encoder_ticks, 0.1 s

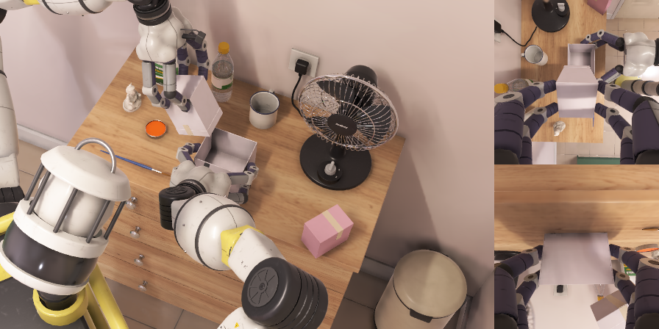R joints 131 -5 -114 113 53 -47 18, 607 291 65, 63 51 -59, -63 78 0, 134, tips 29 -81 235, 29 79 235, -29 79 235, -29 -81 235. L joints -29 118 64 107 -54 93 -96, 563 428 282, 18 -22 -96, -78 -63 -1, 84, tips 29 55 234, 29 -54 234, -29 -54 234, -29 54 234. Torso joints 436. Camera 39 -672 1698, 32 47 -82, 87 -49 6
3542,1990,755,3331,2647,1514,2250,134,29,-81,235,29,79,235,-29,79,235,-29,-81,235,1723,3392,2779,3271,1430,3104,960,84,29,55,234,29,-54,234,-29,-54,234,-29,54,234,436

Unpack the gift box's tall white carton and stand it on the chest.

3542,1989,755,3330,2649,1512,2250,119,29,-75,235,29,70,235,-29,70,235,-29,-69,235,1752,3294,2780,3311,1424,3093,941,69,29,46,233,29,-41,232,-29,-40,232,-29,40,232,436
